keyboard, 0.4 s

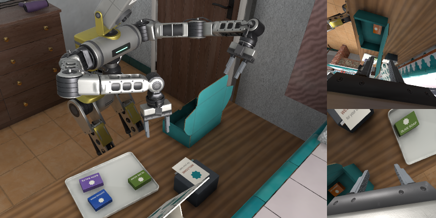R 1 814 912, 7 98 -16, -93 1 -37, 71. L 303 668 1119, -42 78 -46, 74 0 -67, 40. Base. Camera 928, 2 61 79, 100 -3 0

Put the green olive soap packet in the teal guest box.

R> a36 f16 s92 e41
